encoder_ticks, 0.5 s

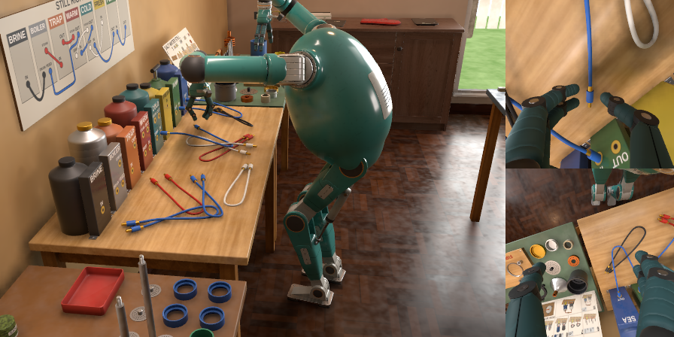R joints 113 72 -40 128 125 -112 2, 327 -176 300, 0 0 -100, 0 100 0, 126, tips 0 -75 146, 12 74 147, -12 74 147. L joints 107 60 -81 108 89 -81 -55, 492 140 65, 4 2 -100, 59 81 4, 30, tips 0 24 146, 12 -23 147, -12 -23 147. Torso joints 401. Base. Camera -459 1879 821, 34 -82 -45, -93 -37 -2
3339,2872,1593,3500,3474,778,2066,126,0,-75,146,12,74,147,-12,74,147,3267,2736,1124,3273,3066,1123,1425,30,0,24,146,12,-23,147,-12,-23,147,401,0,0,2048

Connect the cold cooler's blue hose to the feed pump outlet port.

3339,2872,1593,3500,3474,778,2066,126,0,-75,146,12,74,147,-12,74,147,3279,2698,1130,3224,3053,1121,1444,25,0,22,146,12,-21,146,-12,-21,147,401,0,0,2048
